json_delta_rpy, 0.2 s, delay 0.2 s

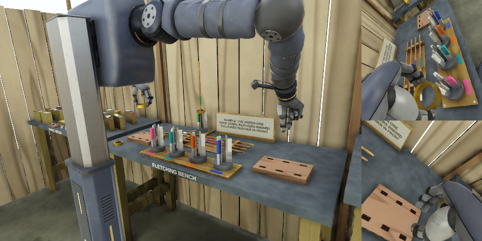R 449 -454 964, 0 0 -100, 100 7 0, 28, tips 15 26 124, 23 68 125, 7 69 126, -10 40 66, -22 39 59. L 320 246 1025, 0 0 -100, -39 92 0, 48, tips 15 -15 124, 24 -78 126, 6 -77 125, -10 -42 56, -22 -42 51. Base. Camera -421 -744 1221, 70 67 -24, 68 -73 -6

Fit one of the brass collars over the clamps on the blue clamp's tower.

{"left": {"position": {"x": 5.3, "y": -50.8, "z": -7.5}, "rotation": {"roll": 0.1, "pitch": 0.0, "yaw": 1.2}, "grip": 0.34}}
